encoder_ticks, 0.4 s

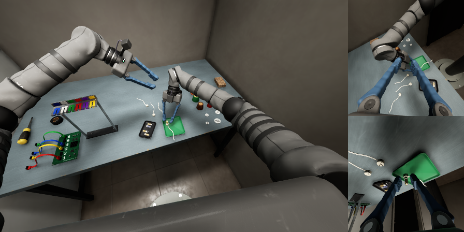R joints 62 13 -63 59 -139 128 25, 533 -49 38, -45 26 -86, -48 -88 -1, 26. L joints 79 34 -69 88 139 -82 129, 565 5 284, -8 -76 -65, -86 38 -34, 28. Camera 95 -12 620, 62 -10 -78, -16 -99 0
2758,2200,1327,2714,466,3505,2331,26,2952,2440,1260,3046,3635,1120,3516,28

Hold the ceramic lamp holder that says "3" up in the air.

2814,2213,1342,2724,510,3474,2207,30,2952,2440,1260,3046,3635,1120,3516,28
